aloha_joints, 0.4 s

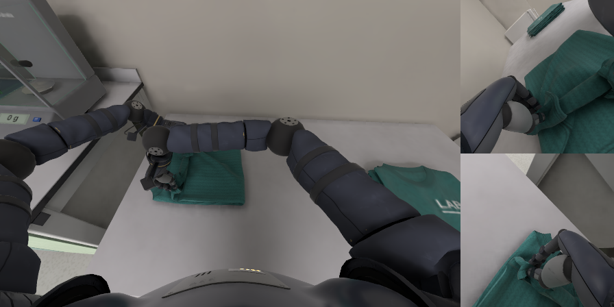R joints 78 -9 -90 83 77 -73 3, 379 190 53, -1 -34 -94, 2 94 -34, 0, tips 16 35 125, 22 50 126, 9 51 126, -12 47 122, -28 49 109. L joints 82 44 -98 74 141 -61 -87, 556 157 58, -2 -24 -97, 11 96 -24, 0, tips 13 -39 124, 16 -55 126, 2 -52 126, -13 -47 121, -27 -49 109. Torso joints 562. Base. Head -3 52. Camera 126 -4 547, 62 -3 -78, -5 -100 0
[1.423, 0.766, -1.710, 1.292, 2.467, -1.072, -1.517, 0.00, 0.013, -0.039, 0.124, 0.016, -0.055, 0.126, 0.002, -0.052, 0.126, -0.013, -0.047, 0.121, -0.027, -0.049, 0.109, 1.364, -0.161, -1.578, 1.449, 1.347, -1.279, 0.061, 0.00, 0.016, 0.035, 0.125, 0.022, 0.050, 0.126, 0.009, 0.051, 0.126, -0.012, 0.047, 0.122, -0.028, 0.049, 0.109, 0.562, 0.000, 0.000, 0.000, -0.051, 0.900]

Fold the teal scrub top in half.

[1.398, 0.758, -1.704, 1.279, 2.462, -1.063, -1.533, 0.00, 0.019, -0.072, 0.108, 0.020, -0.035, 0.117, 0.005, -0.041, 0.121, -0.013, -0.047, 0.121, -0.027, -0.050, 0.109, 1.349, -0.161, -1.590, 1.443, 1.335, -1.268, 0.057, 0.00, 0.019, 0.071, 0.108, 0.018, 0.029, 0.116, 0.005, 0.039, 0.120, -0.012, 0.047, 0.122, -0.028, 0.049, 0.109, 0.562, 0.000, 0.000, 0.000, -0.052, 0.900]
